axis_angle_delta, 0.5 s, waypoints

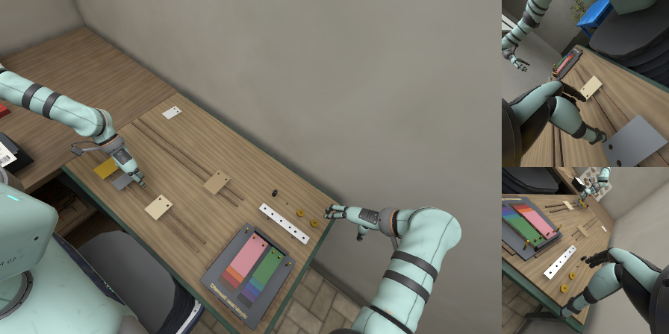R 554 -382 1026, 0 0 -100, 0 100 0, 81, tips 13 -10 103, 18 89 104, 3 90 105. L 312 202 921, 0 -3 -100, -1 100 -3, 44, tips 13 -1 105, 13 -78 105, 6 -37 62. Base. Camera 220 -240 1599, 47 24 -85, 61 -79 11

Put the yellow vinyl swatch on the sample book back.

right position: 0.0 0.0 0.0; rotation: -0.99 -0.11 0.00 0.1; thumb: 0.0 0.0 0.0; index: 0.0 0.0 0.0; middle: 0.0 0.0 0.0
left position: -1.6 13.4 -1.6; rotation: 0.90 0.44 -0.03 1.0; thumb: 0.0 0.0 0.0; index: 0.0 0.0 0.0; middle: 0.0 0.0 0.0
base: 0.0 0.0 0.0
